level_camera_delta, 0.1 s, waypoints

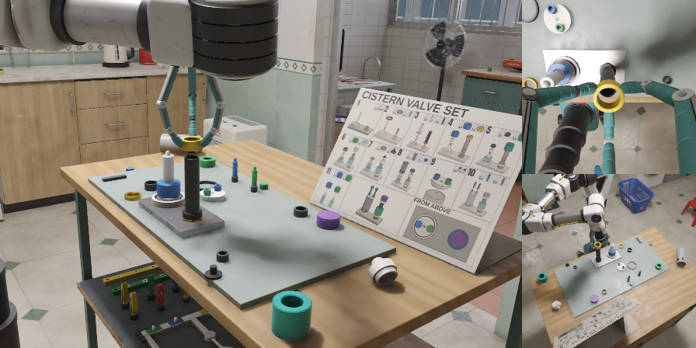R -124 247 959, 1 100 -1, 11 -1 -99, 36, tips 0 -24 198, 20 12 199, -22 13 199. Base. Camera 1240, 1 31 95, 100 -3 0

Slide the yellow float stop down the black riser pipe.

R498509501500500500485t500511497i483491494m518490494 B500500500
